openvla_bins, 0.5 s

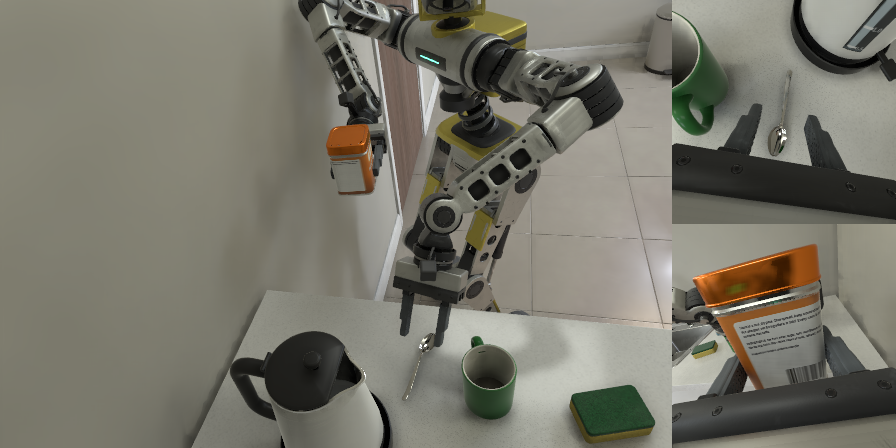R 38 -107 959, -14 74 -66, -97 4 25, 73. L 146 186 819, -11 98 19, -86 -19 47, 50. Camera 768, -19 -74 -65

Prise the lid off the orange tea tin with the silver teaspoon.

128 128 128 128 128 128 147 130 152 140 129 129 130 84
